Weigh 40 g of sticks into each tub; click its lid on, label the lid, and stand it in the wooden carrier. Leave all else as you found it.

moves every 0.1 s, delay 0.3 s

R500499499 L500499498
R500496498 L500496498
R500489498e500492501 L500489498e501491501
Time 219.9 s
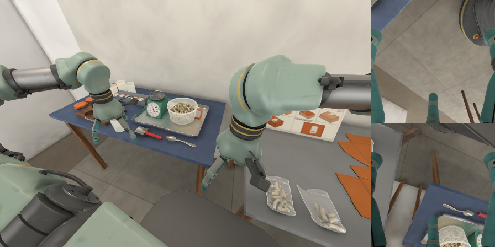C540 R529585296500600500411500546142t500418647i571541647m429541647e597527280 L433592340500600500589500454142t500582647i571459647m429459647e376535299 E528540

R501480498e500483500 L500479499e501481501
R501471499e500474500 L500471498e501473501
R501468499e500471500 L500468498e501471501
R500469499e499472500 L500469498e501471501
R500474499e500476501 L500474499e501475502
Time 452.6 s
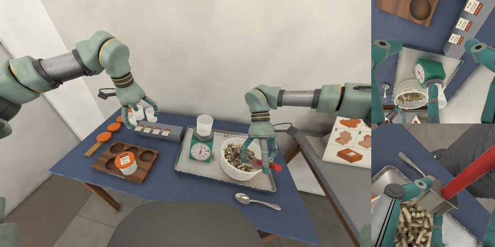C540 R569604313506574433400501493088t500489647i567540645m447542645e611539302 L454581351507599516440491579096t500556646i548472646m451472646e392537304 E500540

R503538519496500501500
R504530520493500501500
R503525515497500501500
R503525510504500499500
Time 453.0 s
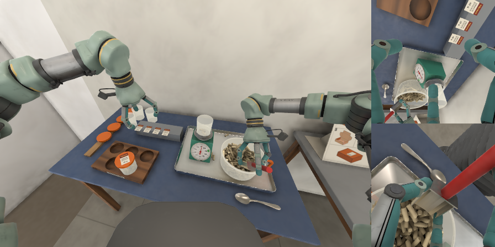C540 R570617318506573432400501493088t500489647i567540645m447542645e608547306 L454581351507599516440491579096t500556646i548472646m451472646e393537304 E500540

R503523508508500499500
R504520511507500499500
R504514516505500499500
R503509521504500499500
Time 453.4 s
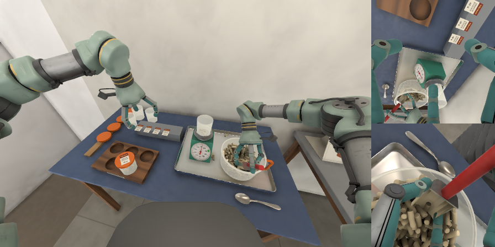C540 R571626324505571429400499493088t500490647i567541644m447542645e602553311 L454581351507598516440491579096t500556646i548472646m451472646e393537304 E500540

R503505522506500499500
R503503521509500498500
R503502520512500498500
R503501520514500497500
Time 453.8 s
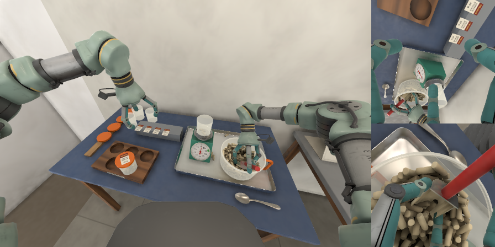C540 R572632329505575435400501493088t500489647i567541644m447542645e600556313 L454581352507598516440491579096t500556646i548472646m451472646e393537305 E500540

R503499518514500498500
R503497517513500498500
R502493516512500498500
R502489514511501498500
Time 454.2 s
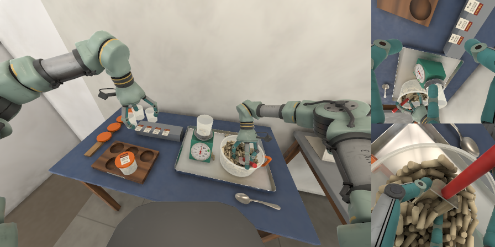C540 R573633336507582443400503493088t500489647i567540644m447542645e600556313 L454581352507599516440491579096t500556646i548472646m451472646e393537304 E500540

R501485511512501498500
R501483507513500498500
R500482503514500498500
R500482499514500498500
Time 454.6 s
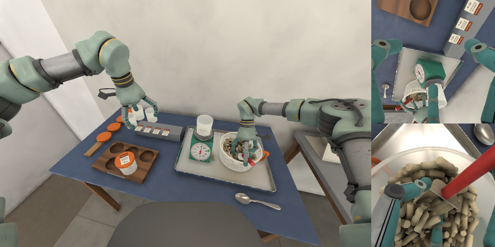C540 R574633342509588454400506493088t500489647i567540644m447542645e601554311 L454581351507599516440491579096t500556646i548472646m451472646e393537304 E500540

R499481495516500498500
R499481492518500498500
R498480488522500497500
R498480484524500497500
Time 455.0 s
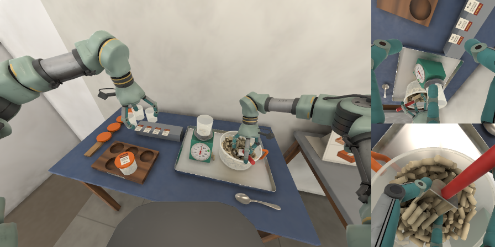C540 R574628344511594468401510494088t500489647i567540645m447542645e606549307 L454581351507599516440491579096t500556646i548472646m451472646e392537304 E500540

R497481478527500496500
R497482475528498497500
R501481484525486500500
R507479497519471502500
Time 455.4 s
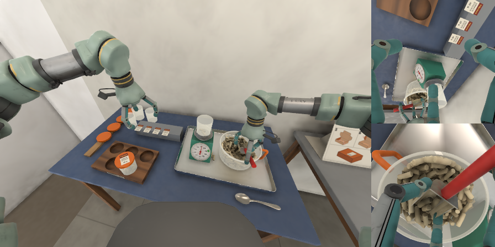C540 R574622342514599491401514497088t500489647i567540645m447542645e615545299 L454581351507599516440491579096t500556646i548472646m451472646e392537304 E500540

R512479508514460502500
R514480512512456502500
R513482513509455502500
R511484513507455502500
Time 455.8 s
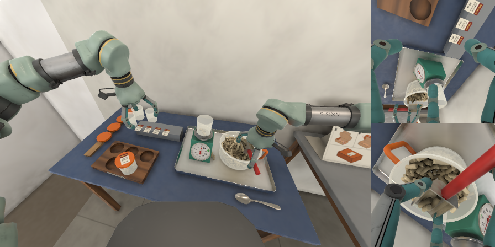C540 R574615338514596523402517489088t500489647i567540645m447542645e625544288 L454581351507598516440491579096t500556646i548472646m451472646e393537304 E500540

R508488515504454501500
R506491516502454501500
R504494517501453501500e499501502
R503495517501453501500e495498509
